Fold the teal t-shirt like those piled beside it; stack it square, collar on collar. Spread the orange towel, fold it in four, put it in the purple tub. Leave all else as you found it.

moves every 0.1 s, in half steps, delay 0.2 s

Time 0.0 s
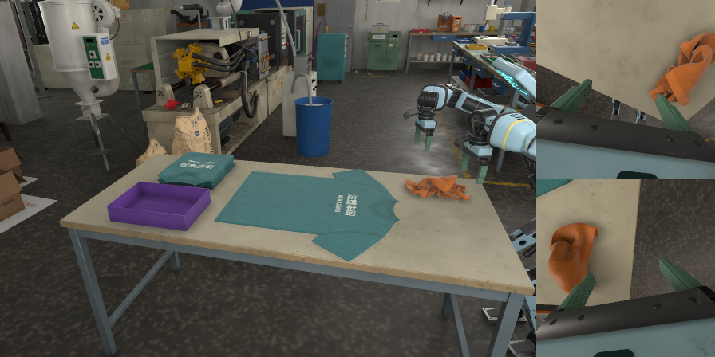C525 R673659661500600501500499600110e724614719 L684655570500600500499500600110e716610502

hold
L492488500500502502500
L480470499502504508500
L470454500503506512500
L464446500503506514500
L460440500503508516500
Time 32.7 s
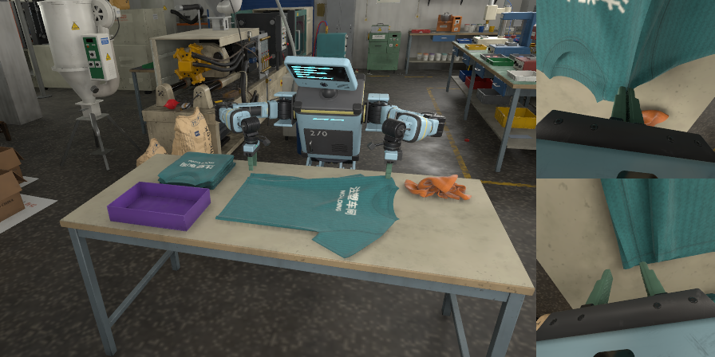C525 R477687678500600501473501404045e439633745 L623675614500600500527500596002e682633662

R499524480e505500484
R499526488
R498526494
R500526498
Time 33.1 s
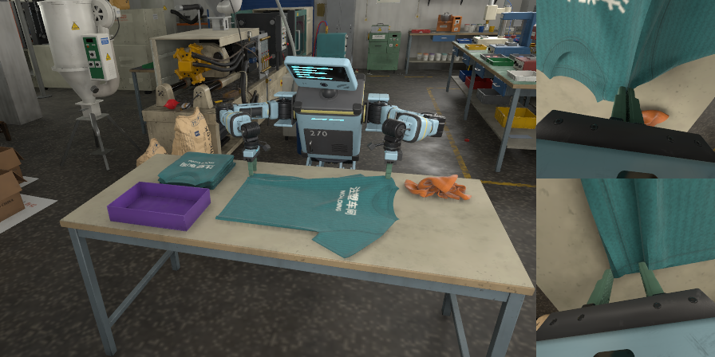C525 R477692673500600501473501404045e440634741 L623675614500600500527500596002e682633662

R500516500
R500506500500500500497
R500500500500500500509
hold
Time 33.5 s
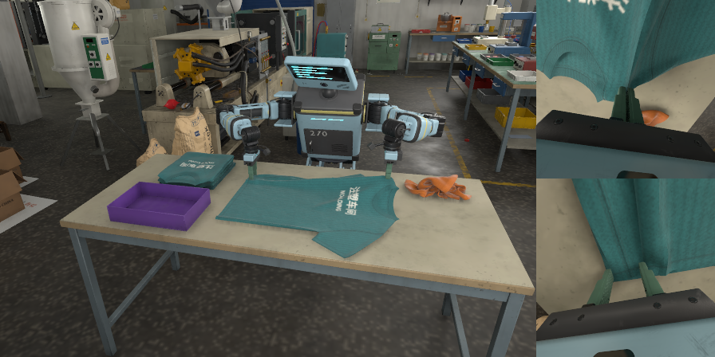C525 R477696673500600501473501404044e440635741 L623675614500600500527500596002e682633662

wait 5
R500502500
R500504500
R500506500
R500506500
R500508500
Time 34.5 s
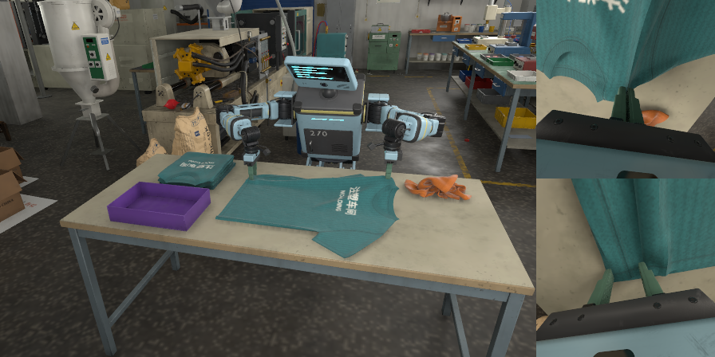C525 R477696673500600500473500404044e440635741 L623675614500600500527500596002e682633662

hold
hold
R500506502
R500506502500500500494
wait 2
R500506500502500500500
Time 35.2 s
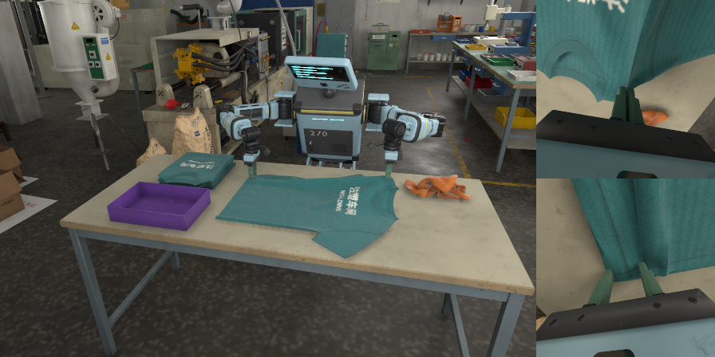C525 R477696673500600500473500404038e440636741 L623675614500600500527500596002e682633662

R500506500502500500494
hold
hold
hold
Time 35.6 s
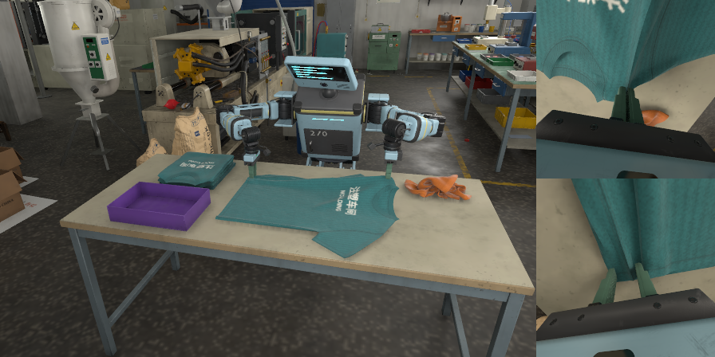C525 R477696673500600500473500404033e441635741 L623675614500600500527500596002e682633662

R500508500500500500494
hold
hold
R498506500
R498506500500500500494
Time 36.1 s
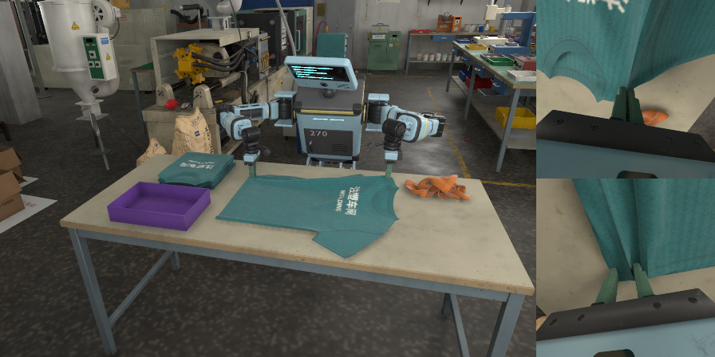C525 R477696673499600500473500404027e441636741 L623675615500600500527500596002e682633662

hold
L500500500
hold
R500506502500500500493
hold
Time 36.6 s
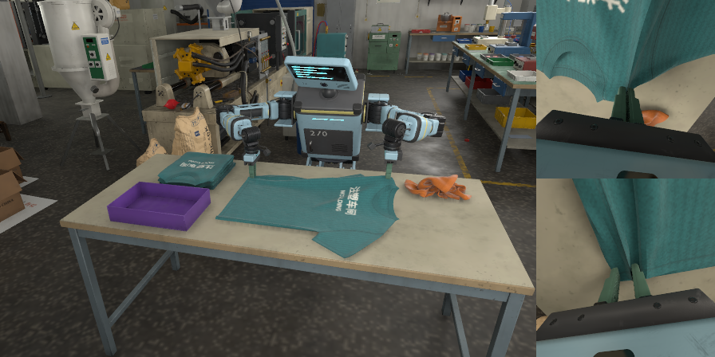C525 R477696673499600500473500404022e440636741 L623675615500600500527500596002e682633662

R500508500
hold
R500506500502500500495
hold
